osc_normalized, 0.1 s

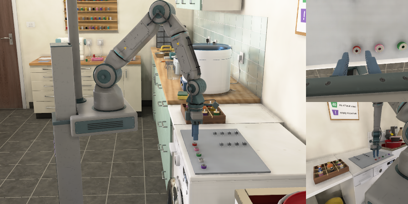R 398 -261 54, 0 0 -100, -25 -97 0, 35. Base. Camera -199 -1643 624, 27 93 -27, 96 -28 0

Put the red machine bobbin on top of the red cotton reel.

[0.001, 0.000, -0.050, 0.000, 0.000, 0.000, 0.36, 0.000, 0.000, 0.000]
